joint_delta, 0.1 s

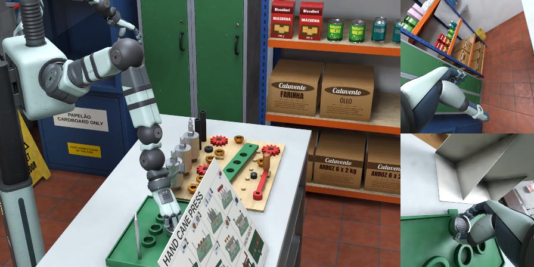R joints 145 47 -57 107 8 15 31, 194 -672 39, 2 0 -100, -10 -99 0, 37, tips 12 13 104, 19 63 106, 5 62 105, -8 37 47. L joints 151 54 44 118 60 0 -31, 489 275 246, 0 0 -100, -100 0 0, 81, tips 13 10 103, 18 -89 104, 3 -89 105, -11 -90 102. Torso joints 786. Base. Camera -357 -1832 1013, 43 77 -47, 87 -50 -3

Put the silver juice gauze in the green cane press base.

R500500500500500499500501t500499500i500501500m500501500r500500500 L500500500500500500500500 B500500500
